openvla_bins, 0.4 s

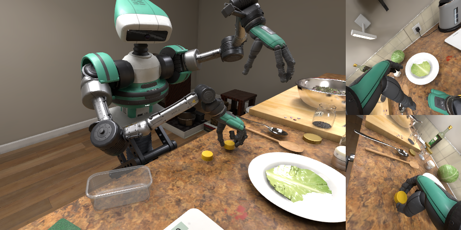R 204 100 753, 1 92 39, 100 -5 8, 33, tips 15 23 124, 24 71 125, 6 71 125, -10 40 63, -21 39 57. L 267 -119 611, 1 91 41, -67 -30 68, 96, tips 15 12 123, 21 -106 124, 4 -106 125, -13 -107 122, -28 -104 102. Camera 1338, -1 -91 -41

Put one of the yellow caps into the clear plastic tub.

85 114 94 125 126 132 47 128 128 128 128 128 128 128 128 128 128 128 125 128 129 125 128 128 128 128 128 128 255 128 128 128 128 128 128 128 128 128 128 128 128 128 128 128
